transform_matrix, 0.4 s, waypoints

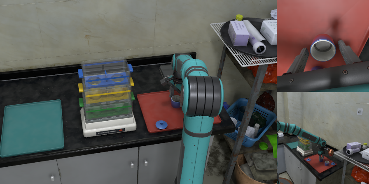R 636 90 775, 0 1 -100, 71 71 0, 72. Base. Camera -653 77 1893, 75 12 -65, 18 -98 2
matrix: -0.705 0.709 -0.003 0.636 0.709 0.705 0.006 0.090 0.006 0.002 -1.000 0.775; gripper: 0.072
base: 0.000 0.000 0.000

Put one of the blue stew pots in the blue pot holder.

matrix: -0.705 0.709 -0.002 0.636 0.709 0.705 0.006 0.090 0.005 0.003 -1.000 0.768
